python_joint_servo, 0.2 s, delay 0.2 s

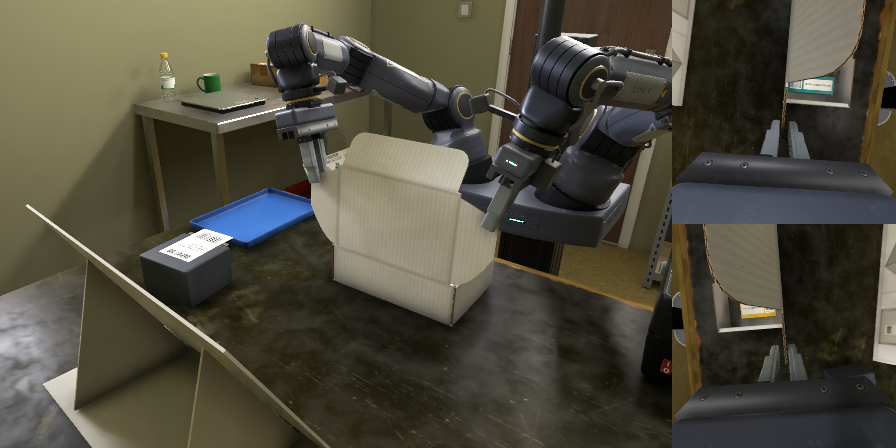R joints 11 59 57 41 -50 92 -71, 649 -147 201, 6 29 -96, 100 4 7, 12. L joints 17 56 58 47 -49 91 -68, 638 182 201, 7 -29 -95, -100 -3 -6, 12. Torso joints 538. Base. Camera 1314 444 515, -70 -58 -42, -63 77 -1
right.servo_j([0.197, 1.031, 0.991, 0.721, -0.880, 1.614, -1.245])
right.gripper.move(0.012)
left.servo_j([0.301, 0.977, 1.016, 0.817, -0.863, 1.587, -1.195])
left.gripper.move(0.012)
torso.move(0.538)
base.move(0.000, 0.000, 0.000)

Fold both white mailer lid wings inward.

right.servo_j([0.197, 1.033, 0.990, 0.715, -0.880, 1.618, -1.248])
right.gripper.move(0.006)
left.servo_j([0.305, 0.973, 1.017, 0.823, -0.861, 1.583, -1.194])
left.gripper.move(0.005)
